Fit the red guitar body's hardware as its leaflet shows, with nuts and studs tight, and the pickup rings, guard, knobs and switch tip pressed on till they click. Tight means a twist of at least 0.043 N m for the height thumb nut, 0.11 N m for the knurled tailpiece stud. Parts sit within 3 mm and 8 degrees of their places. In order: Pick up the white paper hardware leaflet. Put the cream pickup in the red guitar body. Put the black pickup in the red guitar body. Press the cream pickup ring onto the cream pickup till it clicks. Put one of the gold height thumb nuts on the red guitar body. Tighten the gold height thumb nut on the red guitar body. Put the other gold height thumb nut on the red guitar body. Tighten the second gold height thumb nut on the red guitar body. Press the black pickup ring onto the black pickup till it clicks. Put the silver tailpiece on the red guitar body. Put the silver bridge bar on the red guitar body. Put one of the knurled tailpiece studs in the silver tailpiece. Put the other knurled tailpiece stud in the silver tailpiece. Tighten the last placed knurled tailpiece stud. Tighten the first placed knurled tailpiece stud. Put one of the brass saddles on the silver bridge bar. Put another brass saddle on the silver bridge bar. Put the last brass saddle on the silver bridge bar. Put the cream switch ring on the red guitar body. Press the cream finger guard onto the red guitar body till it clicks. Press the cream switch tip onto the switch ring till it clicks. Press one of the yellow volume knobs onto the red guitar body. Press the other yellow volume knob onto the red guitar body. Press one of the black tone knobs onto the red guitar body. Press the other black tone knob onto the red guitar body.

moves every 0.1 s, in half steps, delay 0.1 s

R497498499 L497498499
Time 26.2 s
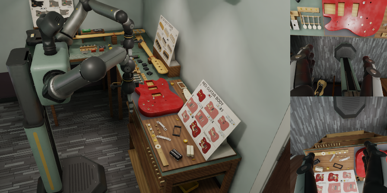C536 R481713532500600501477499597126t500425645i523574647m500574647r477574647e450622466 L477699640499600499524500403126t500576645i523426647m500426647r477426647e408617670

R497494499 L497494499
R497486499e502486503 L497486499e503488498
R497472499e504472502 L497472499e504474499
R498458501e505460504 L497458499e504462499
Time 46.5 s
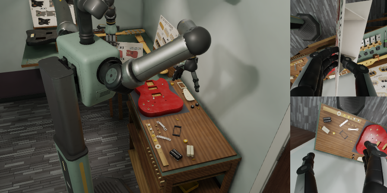C536 R556676534500600500437501578126t500425645i523574647m500574647r477574647e544588456 L443681660501600506512494599000t500508643i523493646m500493646r477494646e375601640

B507525547
B506518534
B503510518
B503505509
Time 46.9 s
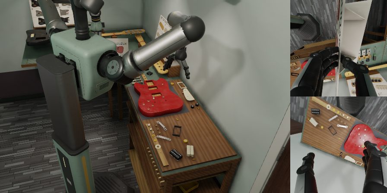C536 R548676560501600500428501570126t500425645i523574647m500574647r477574647e546588484 L420681670500600507500493600000t500508643i523493646m500493646r477494646e353601642

B507506516
B513512531
B519519546
B524524558
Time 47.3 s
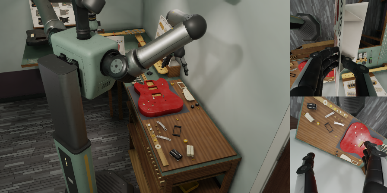C536 R547677571500600501424499565126t500425645i523574647m500574647r477574647e547588496 L412680673499600508493492599000t500508643i523493646m500493646r477494646e346601642

B527528566
B528530571
B528530571
B526527566
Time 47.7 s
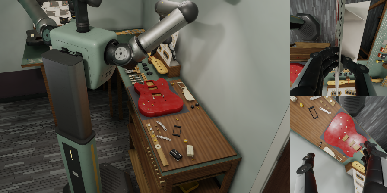C536 R531677615500600500412500548126t500425645i523574647m500574647r477574647e548588537 L378681688498600506473494596000t500509643i523493646m500493646r477494646e323601642

B522522556
B517517544
B512512530
B506506515
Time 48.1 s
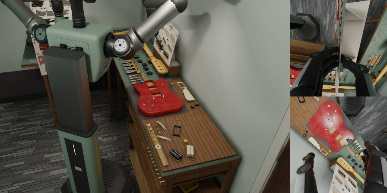C536 R514676643501600500406501534126t500425645i523574647m500574647r477574647e543588572 L352681691498600506459494591000t500509643i523493646m500493646r477494646e302601637

hold
hold
hold
hold
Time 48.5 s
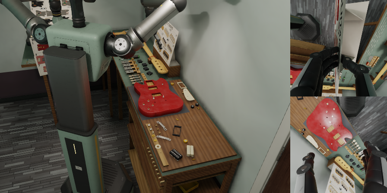C536 R513676645500600500405500532126t500425645i523574647m500574647r477574647e541588577 L350681690497600506457493590000t500509643i523493646m500493646r477494646e299601636

hold
hold
hold
hold
